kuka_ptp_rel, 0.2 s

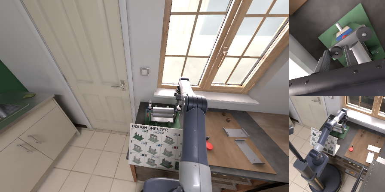R joints 6 67 27 0 86 102, 712 -71 205, -1 0 -100, -95 31 1, 37. Torso joints 559. Base. Camera 28 162 798, 78 8 -61, 10 -99 0

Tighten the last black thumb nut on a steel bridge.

PTP_REL {A1 0.15, A2 -0.39, A3 0.84, A4 0.28, A5 -0.85, A6 -25.41}
